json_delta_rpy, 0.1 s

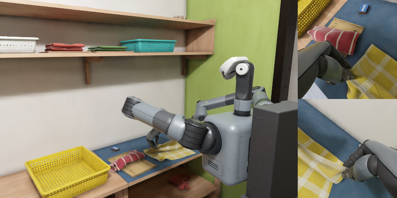R 638 -156 107, 12 1 -99, 99 9 12, 0, tips 15 42 124, 24 52 125, 6 51 126, -13 48 121. L 607 103 99, 12 -38 -92, -27 -90 34, 0, tips 17 -39 125, 24 -51 125, 6 -50 126, -13 -47 121. Base. Camera -530 694 663, 88 -43 -20, -44 -90 -2

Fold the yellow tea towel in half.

{"right": {"position": {"x": -4.4, "y": -0.5, "z": -3.9}, "rotation": {"roll": -0.2, "pitch": 0.4, "yaw": 0.0}}, "left": {"position": {"x": -4.0, "y": -0.3, "z": -3.1}, "rotation": {"roll": 0.1, "pitch": 0.5, "yaw": 0.2}}}
